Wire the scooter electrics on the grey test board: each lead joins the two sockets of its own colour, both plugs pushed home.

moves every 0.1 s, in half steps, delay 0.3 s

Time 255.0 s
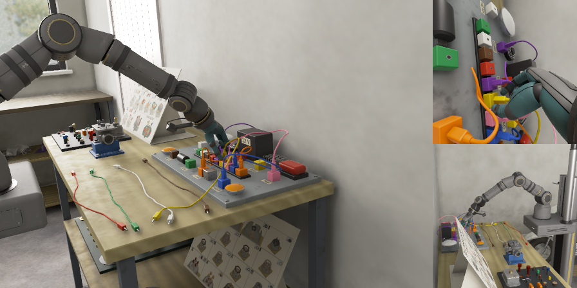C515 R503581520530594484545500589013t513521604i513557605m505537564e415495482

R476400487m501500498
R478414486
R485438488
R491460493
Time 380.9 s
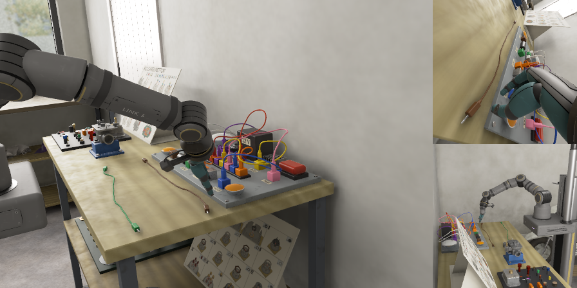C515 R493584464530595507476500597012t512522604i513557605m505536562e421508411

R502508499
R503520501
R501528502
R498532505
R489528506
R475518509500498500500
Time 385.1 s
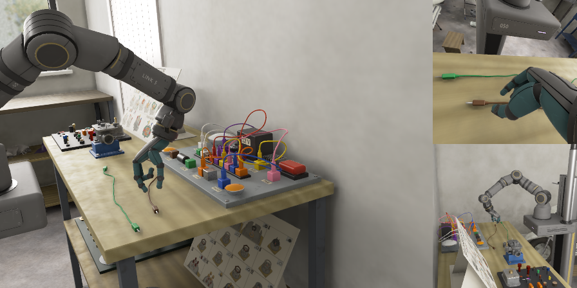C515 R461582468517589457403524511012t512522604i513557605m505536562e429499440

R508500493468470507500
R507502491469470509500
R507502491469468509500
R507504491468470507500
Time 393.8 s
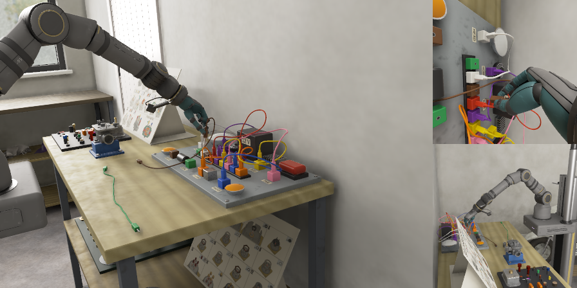C515 R491570539543584467558503582000t514531604i515548605m506538552e406491487

R502504499500500500500t502506498i500494498m500500501
hold
Rm500500502
hold
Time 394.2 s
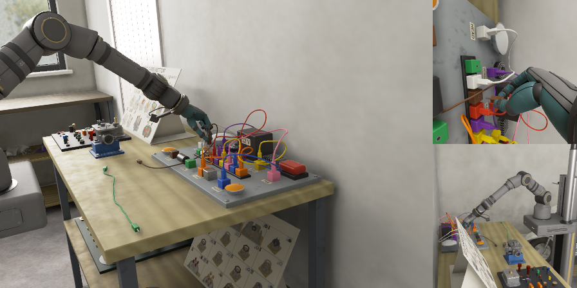C515 R492574540544583467560500580000t515530604i513548605m506538552e406494489

R499500498
R499502498
R499506496499500503500
R495510493495500504500
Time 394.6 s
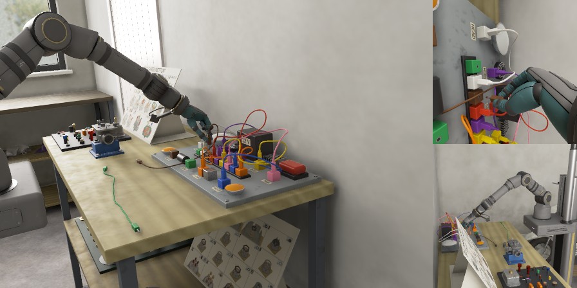C515 R492574540544583467559500580000t515530604i514549605m506538554e406494489

R497510492495500504500
R498510494497500503500
R499506498t500506498
R498504501
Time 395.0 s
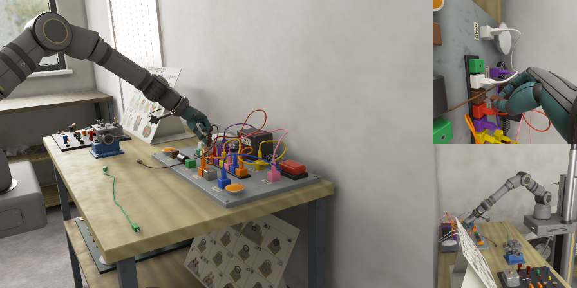C515 R492575539543583465559503580000t515530604i514549605m506538554e406494489

R495500504
R492500507
R491500510t498507498
R491500512
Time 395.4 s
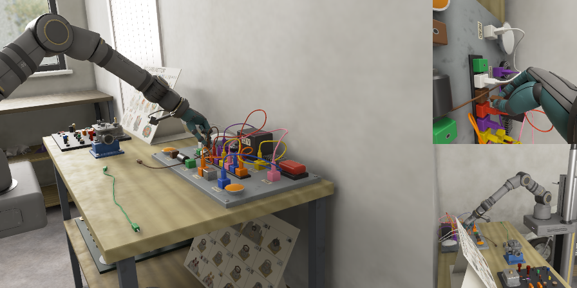C515 R491576539542584465559504580001t515530604i514548605m506538554e407495489

R493498511
R494498508
hold
R502498499
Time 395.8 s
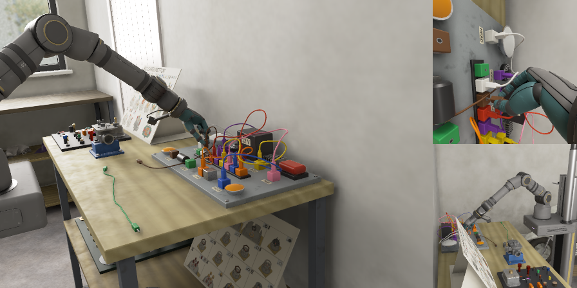C515 R490576541542584465559504580001t513530604i514549605m506538554e406495490

R506496494
R513492489
R514492487
R513494489
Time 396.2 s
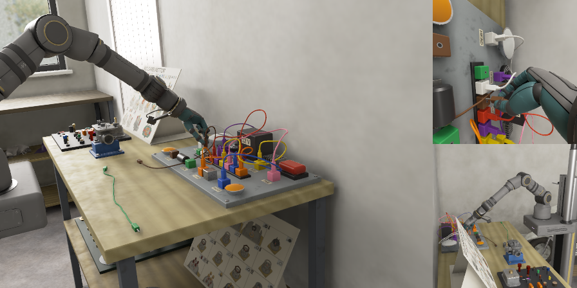C515 R490576542542584465559504580001t513530604i514549605m506538554e406495490

R508496493
hold
hold
hold
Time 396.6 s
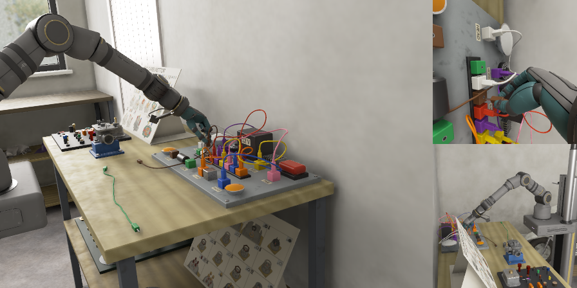C515 R492575540542584465559504580000t513530604i514549605m506538554e407495489

R499502498506500498500
R497504497511500496500
R497506497514500493500
R499506496513500494500
R501506497509500497500
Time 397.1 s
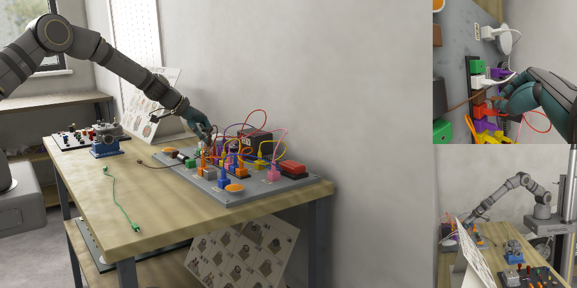C515 R492575540543584467559502580000t513530604i514549605m506538554e406494490

R504506499504500499500
R506506498
R504506501
R502506499
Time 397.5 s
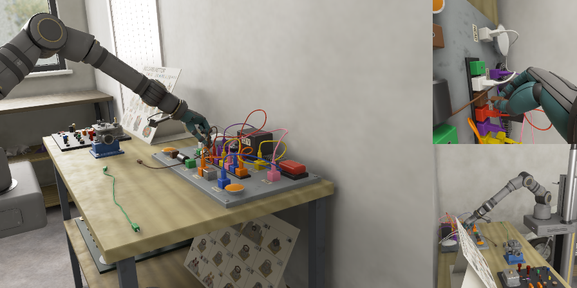C515 R492577540546585473559494580000t513530604i514549605m506538554e402495493

R501506497
R499506498
hold
Rt501508498i501492497
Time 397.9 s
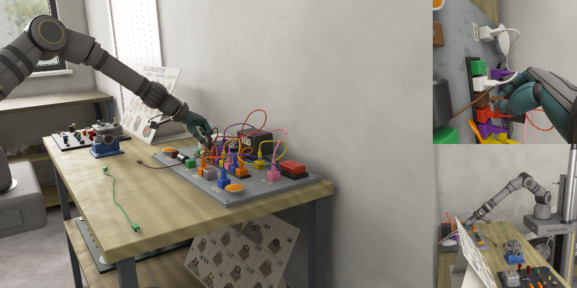C515 R492578540546585473559494580000t512530604i514549605m506538554e402496494

Rt501509498i501490497m500500499
Rt502510497i502489496
R501504497t502518494i503482493
R501512497t504527487i505474486
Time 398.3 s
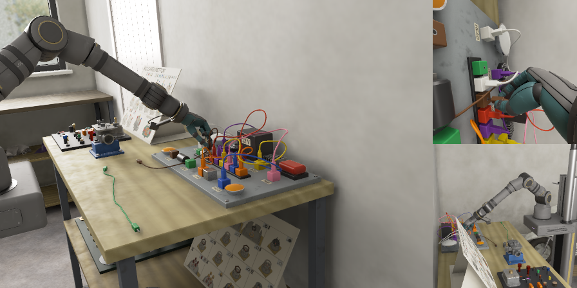C515 R492578540546585473559494580000t512530604i513549605m506538554e402496494

R501518496t504529485i504471483
R500520494i502471483
R500520494
R501522491m500500499
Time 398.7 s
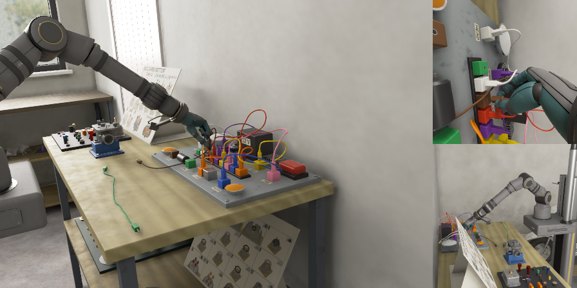C515 R492579540546585473559493580000t510533604i516548606m506538553e401497495

R503522490
R501524491
R502526489
R502528489
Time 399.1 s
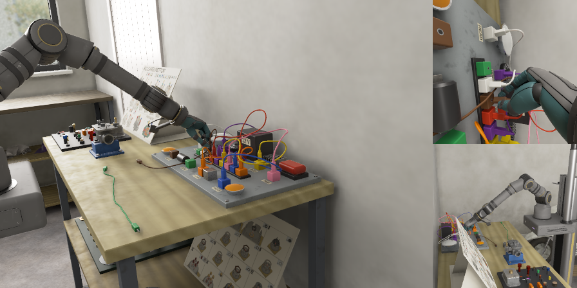C515 R492581540546585474559492580000t506534603i514548605m506538553e400498497

R504528488
hold
R505524490
R506520494
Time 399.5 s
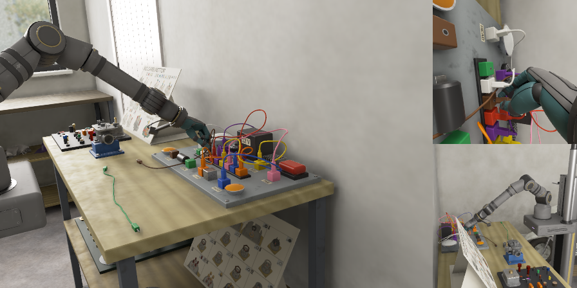C515 R491582540547585474559492580000t503535602i514547605m506538553e399500498

R507514495
R507508495
R506504494
hold
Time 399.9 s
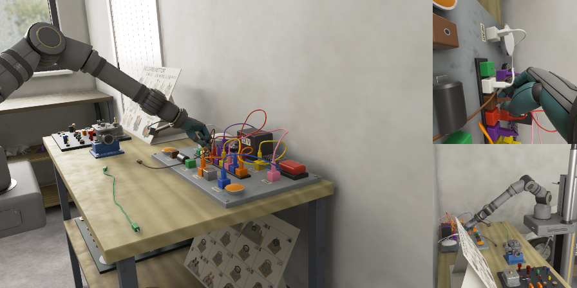C515 R491582540546585474559492580000t502535602i514547605m506538553e400500498

hold
hold
R504502494t513524489i504475486m500500501
R504500494t511511496i501488494m500499504
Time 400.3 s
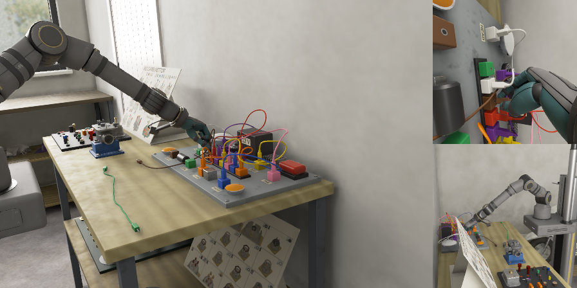C515 R492582540546585474559493580000t503534602i515546605m506538553e400499497

R504500494t508496501i499503500m500498507
R504500494t507491502i498509501m499499506
R501492496t509492502i499509501
R499484498t507493501i499508500m500500502
R498474501t503497500i499503500m500500502
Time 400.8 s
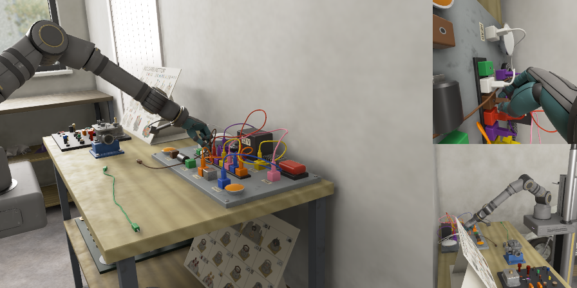C515 R492582540546585473559493580001t508529604i513550605m506536558e401499496

R498472501i500501500
R498478501t499501500i500499500m500500502
Rm500501501
Rm500501501
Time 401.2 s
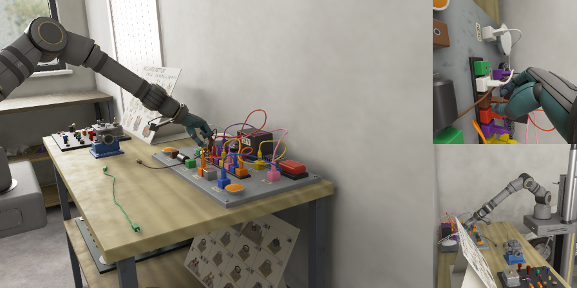C515 R492578540546585473559494580010t514523604i512556605m505536561e401496494

Ri500499500
hold
R501500497499496503500
R505498496498490505500
R510498492496484508500
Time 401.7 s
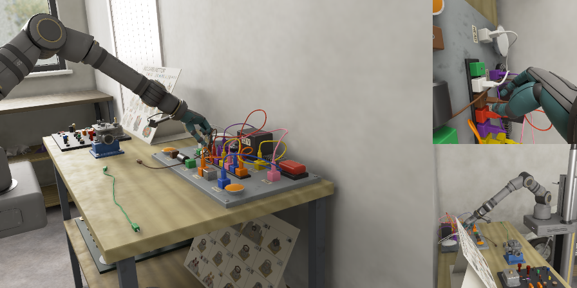C515 R491577540546585473559494580009t513524605i513555605m505537562e402495493

R512496492495480510500
R509494495496484508500
R505494496499490504500
hold
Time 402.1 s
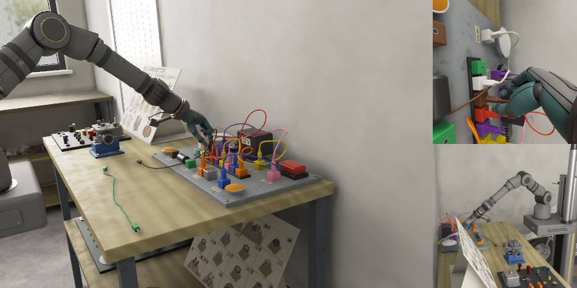C515 R493577539544586474552498585009t513524605i513555605m505537562e408493486

hold
Rt499505500i500495500
hold
Rt500505500i501495500
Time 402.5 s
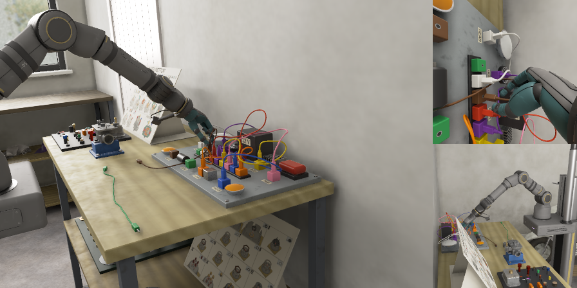C515 R493576539544587476548500587009t513524605i513555605m505537562e412493483

Rt501505500i501495500
Rt500505500i500495500
Rt500505500i500495500
Rt500505500i501494500
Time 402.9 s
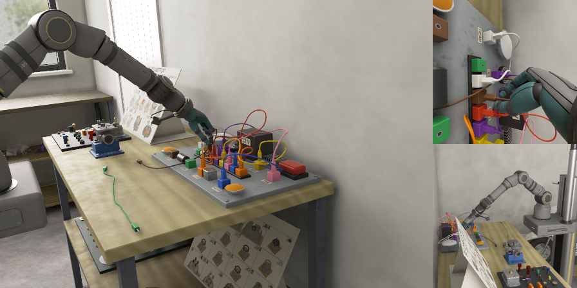C515 R493576539544587476549500587001t513529605i513550605m505537562e412493483

Rt500505498i501495498
Rt501513495i502486495m500500498
Rt502520492i504480491m500500497
Rt502521491i504478490
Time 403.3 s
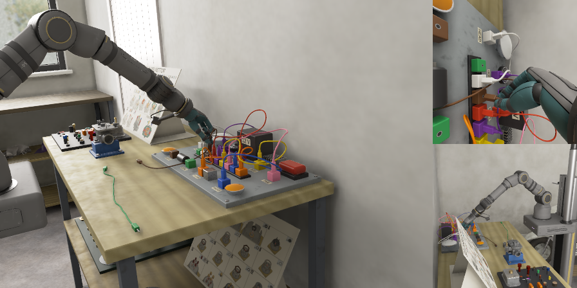C515 R493576539544587476549500587000t513532605i514547606m505537562e411493483

Ri504479491m500500497
Rt502515495i503485494
Rt501510497i502490496m500500497
hold
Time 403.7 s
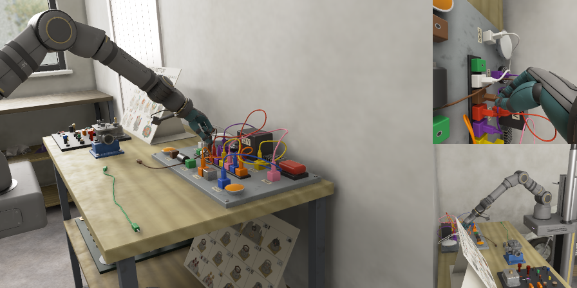C515 R493576539544587476549500587000t512534604i514545606m505537559e411493483

Rt501512496i501487495m500500497
R499504498t501510496i501489496
R497506499m500500498
R497512499t501512496i501487495m500500498
R497516497t502514495i502485494m500501498
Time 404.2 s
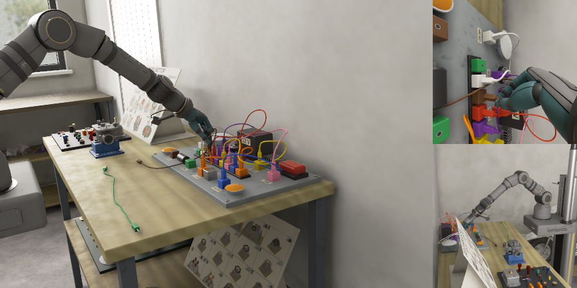C515 R493576539544587476549499587000t512534605i514546606m505537556e411493483

R499518496t502516494i503483493
R501522496t503518493i504481492
R501522497t503519492i504480491
R496522495t504519492i504479491
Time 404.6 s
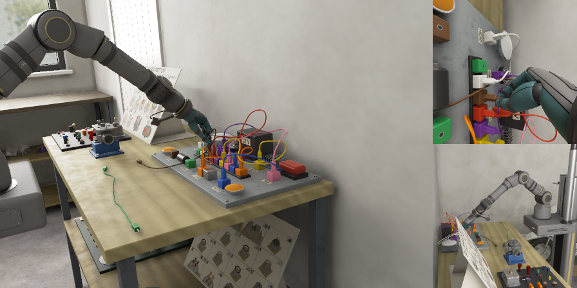C515 R493577539544587476549499587000t511534604i513546606m505538553e411493484

R495524493
R498526494
R498530494
R495530493
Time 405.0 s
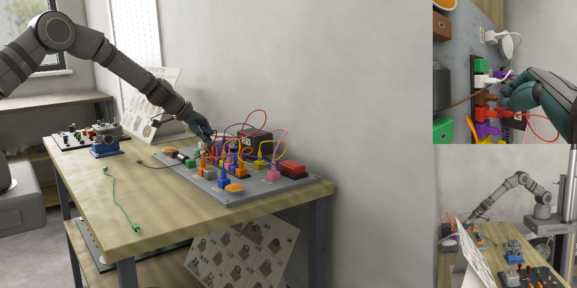C515 R493578539545586477548498587000t510537604i514545606m505538553e410493485

R495530493
R497526499
R498520501
R498514501
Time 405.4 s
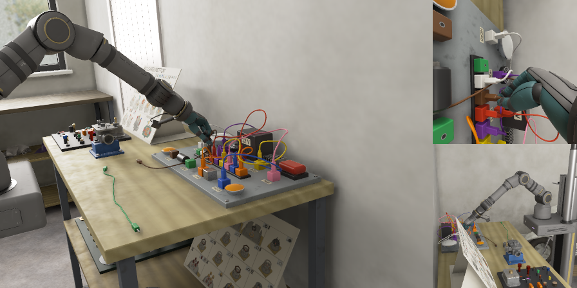C515 R493578539545586478548497587000t509537603i514545606m505538553e410493486

R498512501
R497512499497500503500
R497512499
hold
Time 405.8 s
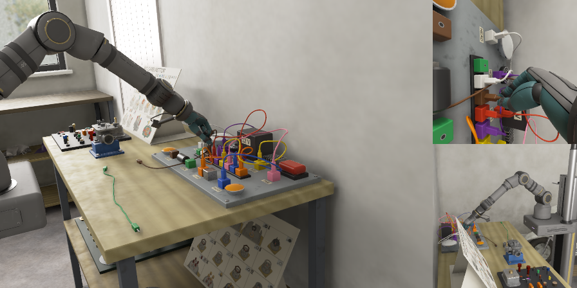C515 R493578539545586477549498587000t509537603i514544606m505538553e411494485

hold
R497504499t506516493
R500498500t505509496i502488494m500499502
Rt504495500i499505500m500500505
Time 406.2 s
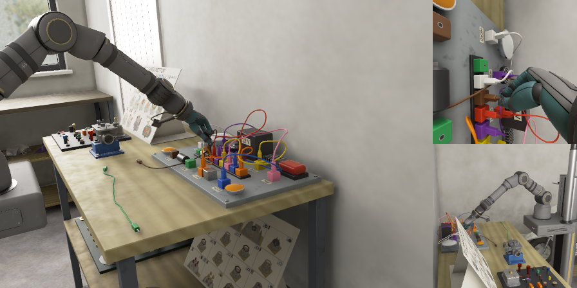C515 R493578539544586476549499587000t509538603i514543605m505538553e411494484

R499498498t504485502i499514501m500499508
Rt504484501i499514500m500499507
R500498500t503485501i499513500
R500496500t501494500i500505499m500500502
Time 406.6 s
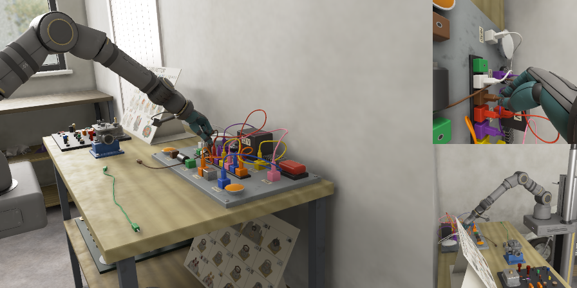C515 R493577539544587476549500587000t509535603i514544605m505537556e412494484

R499494498t500499500i500501500
R497492499
R497488499
R495484498
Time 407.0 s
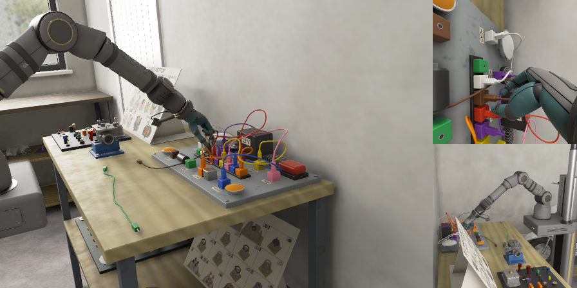C515 R493577540544587476549500587014t513521604i513558605m505536562e412493483

R492478496
R488472496
R486466496
R484460497
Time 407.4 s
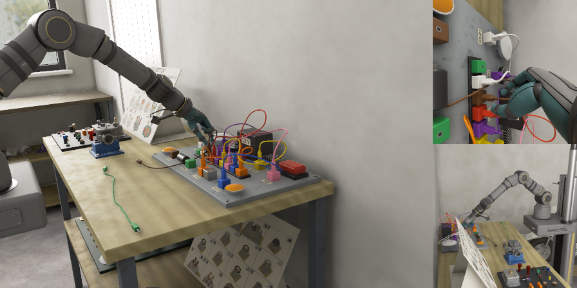C515 R492575539544587476549500587012t513522604i513557605m505537562e411491482

R484462497
R489474498
R497488497
hold
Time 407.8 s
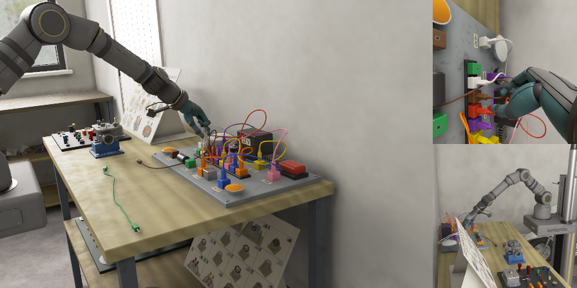C515 R489568539544587476549500587012t513522604i513557605m505537562e408487479

hold
hold
R496496499503500501500
R493494498506502504500
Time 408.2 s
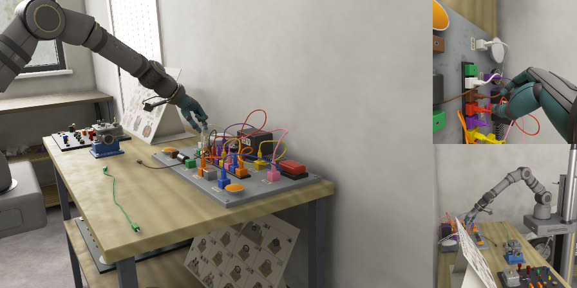C515 R489566539544587476549500587012t513522604i513557605m505537562e408486478

R485490499510504509500
R478490499514506516500
R470490498521506522500
R463488498524508528500
R457490498527510529500
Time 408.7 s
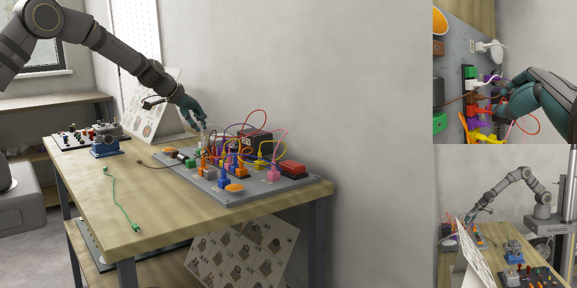C515 R486565539540589479550498587012t513522604i513557605m505537562e408484476

R453492499529510530500
R451498498530510532500
R453500497530510532500
R453506497530510532500
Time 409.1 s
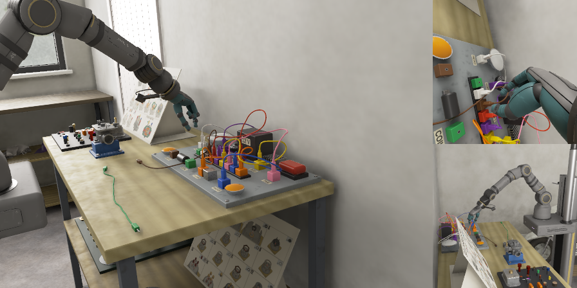C515 R478563539523597492556494583012t513522604i513557605m505537562e409481467

R453508499530510532500
R453512497531510534500
R453514499531510534500
R455516499530512532500
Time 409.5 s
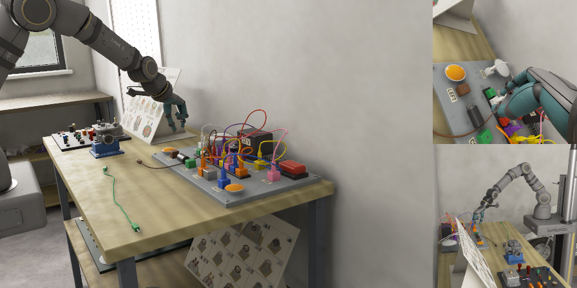C515 R469564539503599510563490577012t513522604i513557605m505537562e412480458

R455518499530512532500
R455522499530510532500
R457526498530510532500
R460530499530510532500
